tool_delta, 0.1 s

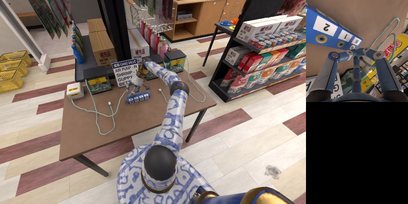R -165 652 621, -50 79 -35, -69 -61 -39, 7, tips 0 -9 145, 10 3 144, -13 7 146. Camera 1518, 0 77 64, 100 0 0

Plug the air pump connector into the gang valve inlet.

R500500500500500500493t500503499i479499488m523492485
